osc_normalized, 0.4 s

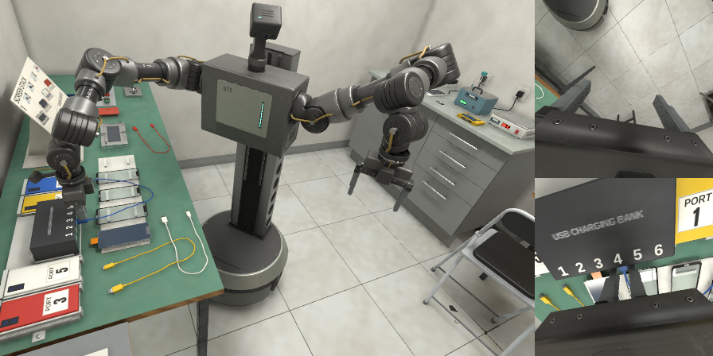R 656 -233 68, 0 0 -100, -67 -75 0, 18. L 367 515 273, 0 0 -100, 0 100 0, 110. Base. Camera 1077 450 765, -76 -25 -60, -41 90 14

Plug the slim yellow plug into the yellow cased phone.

[-0.158, -0.093, 0.282, -0.002, -0.006, 0.000, 0.46, 0.000, 0.000, 0.000, 0.000, 0.000, 0.000, -1.00, 0.000, 0.000, 0.000]
